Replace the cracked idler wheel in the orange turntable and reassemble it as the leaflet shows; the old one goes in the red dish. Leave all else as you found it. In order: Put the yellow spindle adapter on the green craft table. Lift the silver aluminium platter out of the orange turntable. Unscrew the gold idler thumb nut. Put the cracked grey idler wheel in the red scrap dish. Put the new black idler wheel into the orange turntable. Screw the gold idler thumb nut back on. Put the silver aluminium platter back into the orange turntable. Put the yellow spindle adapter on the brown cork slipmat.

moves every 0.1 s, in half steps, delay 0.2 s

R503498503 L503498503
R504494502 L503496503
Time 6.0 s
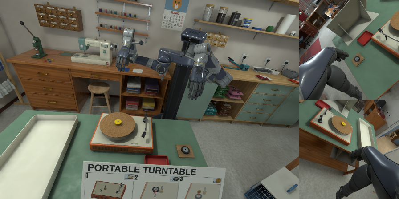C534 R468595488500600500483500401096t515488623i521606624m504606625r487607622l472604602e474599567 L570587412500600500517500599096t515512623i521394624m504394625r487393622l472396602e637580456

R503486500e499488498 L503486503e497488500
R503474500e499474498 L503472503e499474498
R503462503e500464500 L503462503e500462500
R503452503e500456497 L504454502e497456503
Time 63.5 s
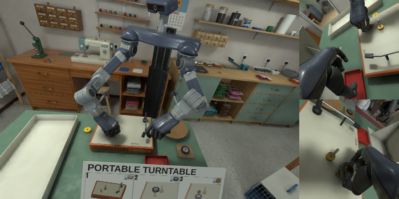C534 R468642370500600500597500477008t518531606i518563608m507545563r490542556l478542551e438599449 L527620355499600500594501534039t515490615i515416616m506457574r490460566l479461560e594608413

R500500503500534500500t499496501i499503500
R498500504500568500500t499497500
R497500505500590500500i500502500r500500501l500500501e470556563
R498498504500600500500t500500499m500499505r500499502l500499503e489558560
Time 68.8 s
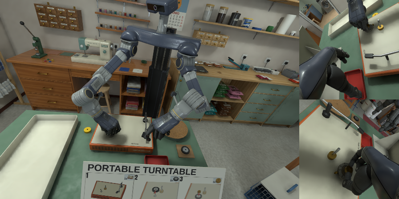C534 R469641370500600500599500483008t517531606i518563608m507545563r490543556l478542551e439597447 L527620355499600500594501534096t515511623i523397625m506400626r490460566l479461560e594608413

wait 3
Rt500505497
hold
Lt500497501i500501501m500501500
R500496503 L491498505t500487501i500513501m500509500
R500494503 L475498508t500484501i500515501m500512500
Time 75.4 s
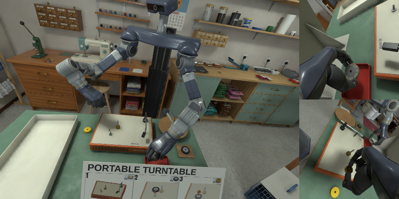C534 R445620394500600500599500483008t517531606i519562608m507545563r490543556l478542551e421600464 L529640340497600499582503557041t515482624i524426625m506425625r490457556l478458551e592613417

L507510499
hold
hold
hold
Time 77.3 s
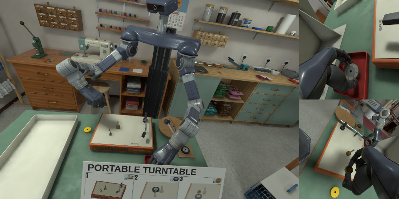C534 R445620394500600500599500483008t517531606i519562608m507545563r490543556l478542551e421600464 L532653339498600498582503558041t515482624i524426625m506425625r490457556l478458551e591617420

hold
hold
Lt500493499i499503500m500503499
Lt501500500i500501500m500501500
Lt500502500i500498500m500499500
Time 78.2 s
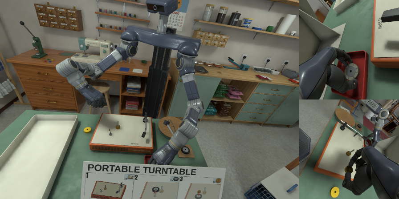C534 R445620394500600500599500483008t517531606i519562608m507545563r490543556l478542551e421600464 L531653339498600498582503557046t515483624i524422625m506422625r490457556l478458551e591617420

Lt500509500r500502506l501502505
Lt500507500r500501504
Li499499500r500500503l500500503
L501496502r500500502l500499503
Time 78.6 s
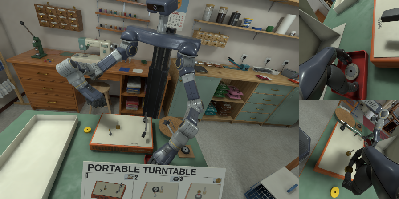C534 R445620394500600500599500483008t517531606i519562608m507545563r490543556l478542551e421600464 L531653339498600498582503558060t515491624i524417625m506416625r490460561l479461555e591617420

L501490502r500500502l500500504
L503476503t500499500r500500502l500500502
L504462505t500497500r500500502l500500501
L515456511r500500502l501500501
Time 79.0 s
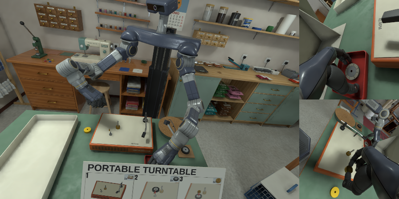C534 R445620394500600500599500483008t517531606i519562608m507545563r490543556l478542551e421600464 L532651339498600498582503557063t515494624i523416625m506416625r490460563l478461559e592617419

L531456521r500500502
L553464533
L569476546501500502500
L580488552e541520550
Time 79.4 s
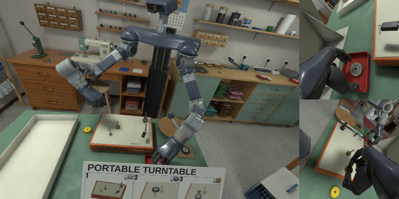C534 R445620394500600500599500483008t517531606i519562608m507545563r490543556l478542551e421600464 L538643343498600498582503558061t515492624i523416625m506416625r490460566l479461560e596617422

L586494555e539520554
L588496556e532520555
L587496554e525520556
L582500551e519516550
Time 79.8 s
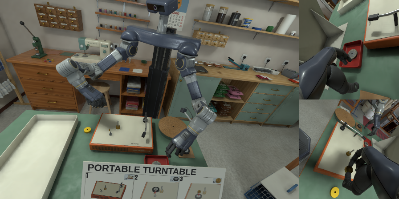C534 R445620394500600500599500483008t517531606i519562608m507545563r490543556l478542551e421600464 L556641354497600498582504558060t515492624i523416625m506416625r490460566l479461560e604622434

L571506544
L550510533
L528510520
L512508511
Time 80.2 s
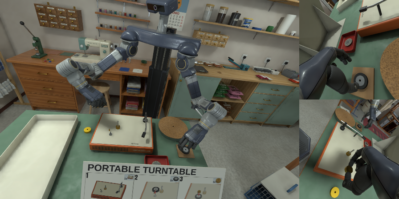C534 R445620394500600500599500483008t517531606i519562608m507545563r490543556l478542551e421600464 L571642364497600498582504558060t515492624i523416625m506416625r490460566l479461560e607626445

hold
hold
hold
L501506502
L501514502
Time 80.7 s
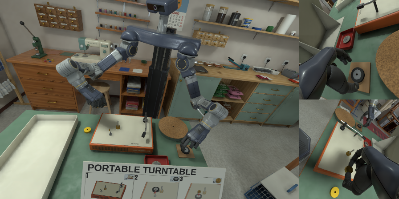C534 R445620394500600500599500483008t517531606i519562608m507545563r490543556l478542551e421600464 L573643365497600498582503558060t515492624i523416625m506416625r490460566l479461560e607626446

L500526500
L500532500
L500530500
L500526503t500495500i500504500m500504500
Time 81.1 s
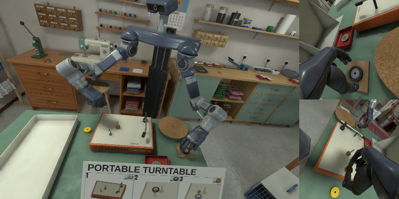C534 R445620394500600500599500483008t517531606i519562608m507545563r490543556l478542551e421600464 L573648364497600499582503558060t515492624i523416625m506416625r490460566l479461560e605628447

L500518503t500487500i500511500m500511500
L501510502t500495500i500502500m500502500l500500499
Lt500498500i500502500m500502500l500500499
Lt500496500i500504500m500504500l500501500
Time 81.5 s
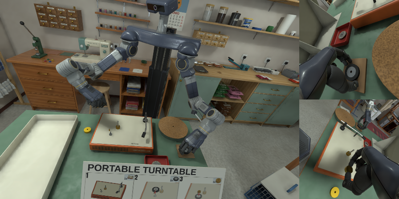C534 R445620394500600500599500483008t517531606i519562608m507545563r490543556l478542551e421600464 L573652364497600498582503558047t515486624i523423625m506423625r490460566l479461560e604629449

Li500505500m500505500l500500501
Li500505500m500505500
Lt499495500
Ll500500499
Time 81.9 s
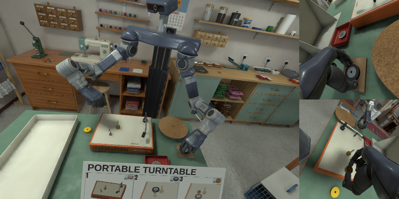C534 R445620394500600500599500483008t517531606i519562608m507545563r490543556l478542551e421600464 L573652364498600499582503558044t516485624i523426625m506426626r490460566l479461560e604629449

L498500501t500490499i500504499m500504499r500500498l500500497
L497494503t501484498i500507499m500507498r500500497l501500497
L491484502
L481472503t501485498i499508499m500508498r500500497l501499497
L460458506500502500500r500500497
L437450507500506500500e505486472
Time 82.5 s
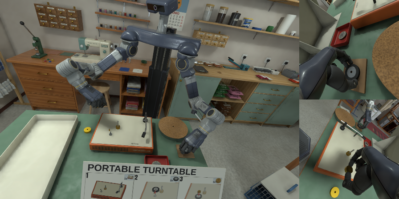C534 R445620394500600500599500483008t517531606i519562608m507545563r490543556l478542551e421600464 L572650364497600499582503558041t515483624i524427625m506427625r490460563l479461557e604629448

L419448507500506500500r500500497l500500498e501482462
L412446508500506500500e496480456
Rt501504499 L407444509500508500500e489478448
L406444508498508501500t501485497r500499498l500499498e487476442
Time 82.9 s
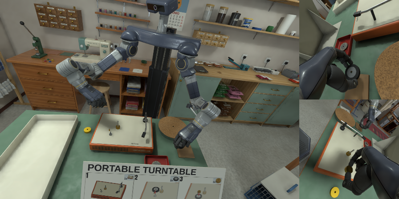C534 R445620394500600500599500483008t517531606i519562608m507545563r490543556l478542551e421600464 L557640365498600499584503555041t515483625i524427625m506427625r490460560l479460554e604625440

L407444506498506501500
L409446508500506500500
L407448509500506500500r499499498l500499499
L404456509498506501500
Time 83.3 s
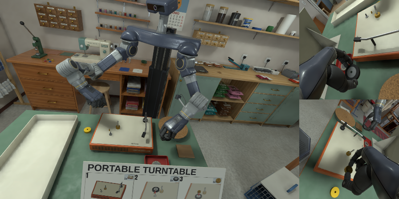C534 R445620394500600500599500483009t518530607i519562608m507545563r490543556l478542551e421600464 L537628366498600499586503550041t515483624i524427626m506427625r490459558l479459552e600619427

L402468509498508501500
L397482510500508500500r500498499e451470453
L396496509501508502500e446474459
L396508509500508503500e441482469
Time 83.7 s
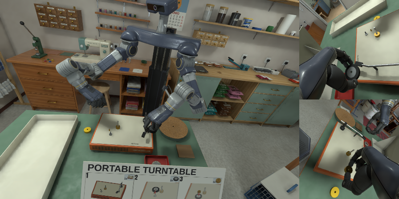C534 R445620394500600500599500483009t518530607i519562608m507545563r490543556l478542551e421600464 L516620368498600499589502545041t515483624i524427626m506427625r490458556l478458551e590612415

L396518509498508501500e438486475
L396526509498506501500e435488480
L399530509498506501500e434488486
L402532509498508501500
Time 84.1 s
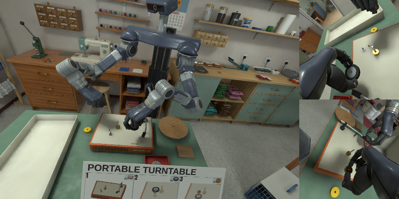C534 R445620394500600500599500483009t518530607i519562608m507545563r490543556l478542551e421600464 L493622369498600499592502540041t515483624i524427626m506427625r490457556l478458551e577608409

L416534507498506501500
L434536507498504501500
L463532503
L486524502498502501500
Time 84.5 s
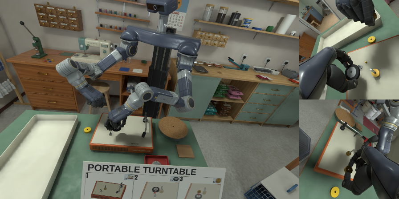C534 R445620394500600500599500483009t518530607i519562608m507545563r490543556l478542551e421600464 L472629371498600500593502536041t515483624i524427626m506427625r490457556l478458551e564606407

L498512501
hold
hold
Lt502485498
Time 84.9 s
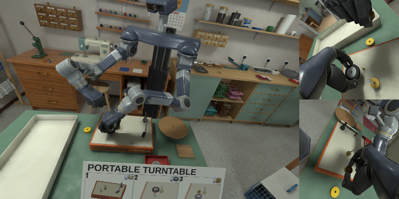C534 R445620394500600500599500483009t518530607i519562608m507545563r490543556l478542551e421600464 L468634371497600499594503534041t515483624i524427626m506427625r490457556l478458551e563607408

Rt500505497
hold
hold
L504498502
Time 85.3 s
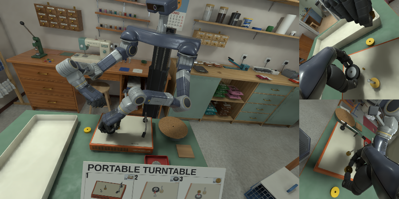C534 R445620394500600500599500483008t518530607i519562608m507545563r490543556l478542551e421600464 L468634371497600499594503534041t516483624i524427626m506427625r490457556l478458551e563607408

hold
hold
hold
L501502502
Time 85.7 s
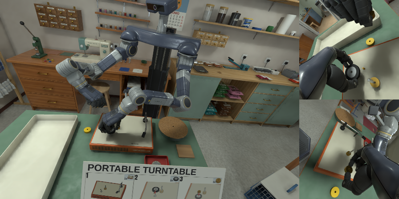C534 R445620394500600500599500483008t518530607i519562608m507545563r490543556l478542551e421600464 L469634371497600499594503534041t516483624i524427626m506427625r490457556l478458551e563607408

hold
L501506502
L498508501
L500508503
L501508502
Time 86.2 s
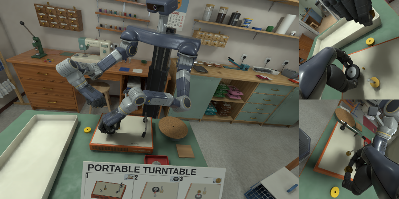C534 R445620394500600500599500483008t518530607i519562608m507545563r490543556l478542551e421600464 L469635371497600499594503535041t516483624i524427626m506427625r490457556l478458551e563608409

L501506502
L501504502
hold
hold
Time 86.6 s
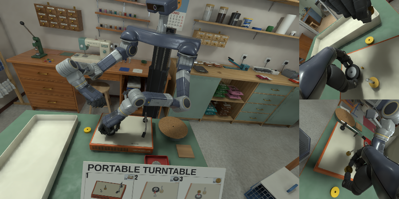C534 R445620394500600500599500483008t518530607i519562608m507545563r490543556l478542551e421600464 L468637371497600499594503534041t516483624i524427626m506427625r490457556l478458551e563609409

hold
L501500502
L501504502
L503510503
L503514503
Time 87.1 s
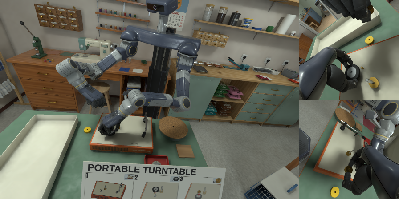C534 R445620394500600500599500483008t518530607i519562608m507545563r490543556l478542551e421600464 L468638371497600499594503534041t516483624i524427626m506427625r490457556l478458551e563609409

L501512502t500485497i499508498
L501510502
hold
hold
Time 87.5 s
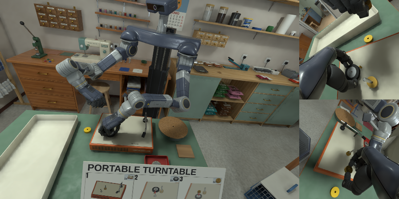C534 R445620394500600500599500483008t518530607i519562608m507545563r490543556l478542551e421600464 L468640371497600499594503534041t516483624i524427625m506427625r490457556l478458551e563610410

hold
Lt500492499i499504499m500504499
Lt501500500i500501500m500501500
Lt500502500i500498500m500498500
Lt500503500i500497500m500497500
Lt500503500i500496500m500496500
Lt500507500i500491500m500491500r500501502l500501501
Lt500505500i500492500m500491500r500504504l500500503
Lt499503500r500501505l500501504
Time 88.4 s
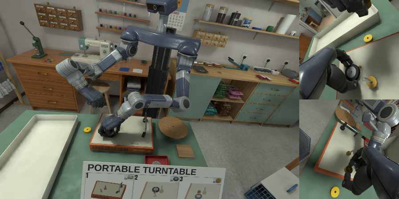C534 R445620394500600500599500483008t518530607i519562608m507545563r490543556l478542551e421600464 L468641371497600499594503534048t516487624i524423625m506423625r490457556l478458551e563610410

Lr500501503
Li500499500r500499505l501503504
L501494502l501502503
L501486502l501501503
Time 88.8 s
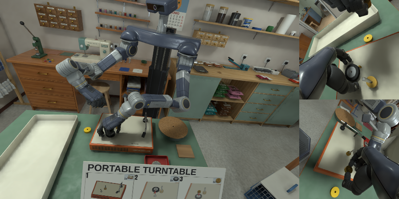C534 R445620394500600500599500483008t518530607i519562608m507545563r490543556l478542551e421600464 L468641371497600499594503534060t515491624i524416625m506415625r490459561l478459555e563610410

R506500498 L506476500r500500502
R513504491 L511464501500498500500l500500502
R527510476 L527456498500492500500r500501501e516486488
R547518459 L552454492500486500500r500501501e532492491
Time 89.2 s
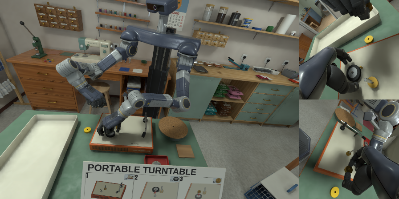C534 R445620394500600500599500483008t518530607i519562608m507545563r490543556l478542551e421600463 L469637371497600499594503535060t515491624i524416625m506415625r490459565l479461558e563609409

R560524445 L576458490502480499500e546502497
R567528436 L592462486502476499500e554506504
R567530436 L599464485502474499500
R562532443 L602466486502472499500
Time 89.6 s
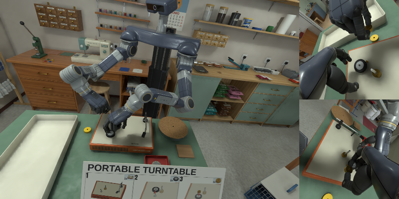C534 R455625384500600500599500484008t518530607i519562608m507545563r490543556l478542551e428598455 L481628369498600499589503546060t515491624i524416625m506415625r490460566l478461560e573609409

R548536455 L602472486502472499500
R533542471 L603480484502472499500
R517538486 L603488484500472497500e551510522
R506528498 L604494486502470496500e551510525
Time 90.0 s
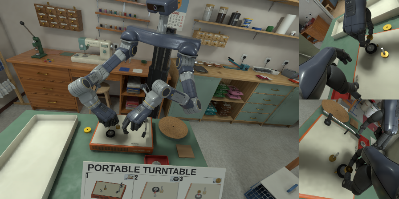C534 R467633372500600500599500484008t518530607i519562608m507545563r490543556l478542551e438596447 L503621365498600499577502563060t515491624i524416625m506415625r490460566l478461560e585612413

R501516502 L602498486503472497500e545512527
L596498485502474499500e539512527
L580498488502478499500e531508523
L556498494500484497500
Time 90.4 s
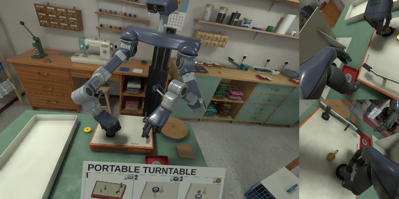C534 R469638371500600500599500483008t518530607i519562608m507545563r490543556l478542551e439597447 L526620361499600500562501578060t515491624i524416625m506415625r490460566l478461560e595615419

L531498496500490497500
L511498501
Rt499505497 L501498502
hold
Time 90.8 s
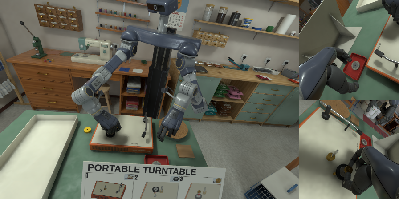C534 R469638371500600500599500483008t518530607i519562608m507545563r490543556l478542551e439597447 L536620360500600500553500585060t515491624i524416625m506415625r490460566l478461560e598615422

hold
hold
hold
L497498503
